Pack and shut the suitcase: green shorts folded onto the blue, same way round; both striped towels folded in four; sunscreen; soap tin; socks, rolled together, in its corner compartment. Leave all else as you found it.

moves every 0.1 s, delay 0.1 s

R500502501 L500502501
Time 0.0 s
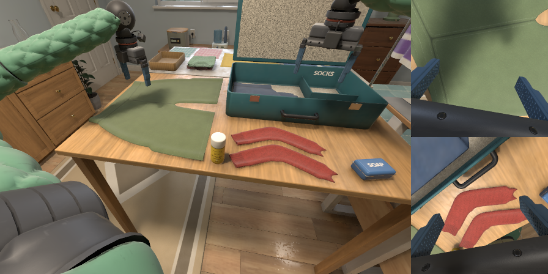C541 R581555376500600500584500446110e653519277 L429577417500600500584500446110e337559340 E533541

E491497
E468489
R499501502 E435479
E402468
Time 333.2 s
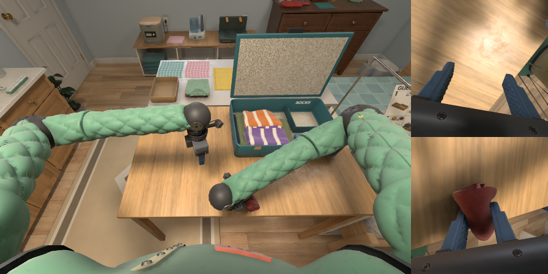C552 R542695310557579521575439526032e616605341 L490654341500600500527500404071e362609332 E500552

R498486501495500512500
R498486501495500513506
R498487501496500513500
R500489501496500512512
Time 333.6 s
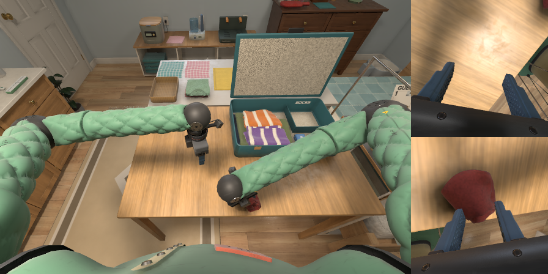C552 R541689310542589515584455530044e627597337 L490654341500600500527500404071e362609332 E500552

R502491501495500512500
R504493501495500512511
R506494501496500511500
R507494501496500511510
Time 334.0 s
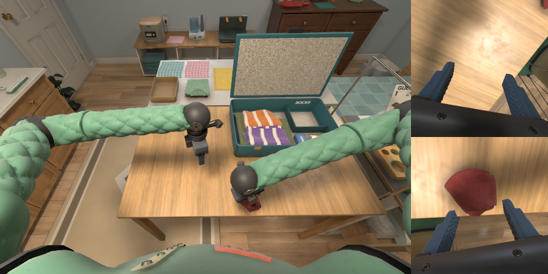C552 R542685310525596509591474533067e641590329 L489654341500600500527500404071e362609332 E500552

R508496501496500510500
R509498501497500509508
R508498501497501509500
R506499501497501507500
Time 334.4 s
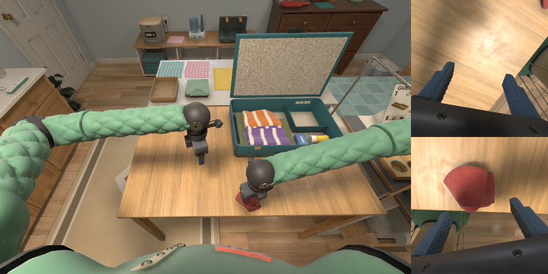C552 R546682310510599503594490534085e654583318 L489654341500600500527500404071e361609332 E500552

R502500501499500503500
hold
hold
hold
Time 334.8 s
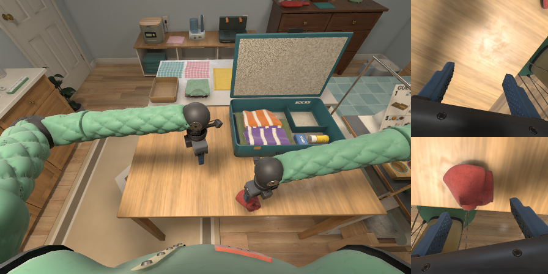C552 R547682310503600501594496533085e658581313 L489654341500600500527500404071e361609332 E500552

R498506502500499500505
R496511503499498501511
R495514504
R496516504499498501508
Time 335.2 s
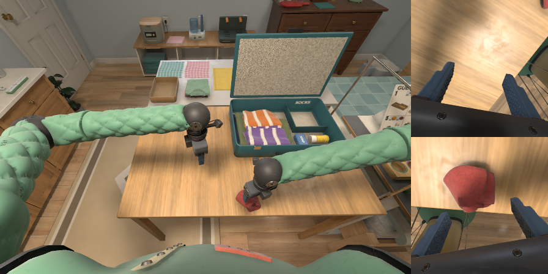C552 R547684310503600501594497535096e658582314 L489654341500600500527500404071e361609332 E500552

R496517504
R496518503500498502500
R497518502
R498518501
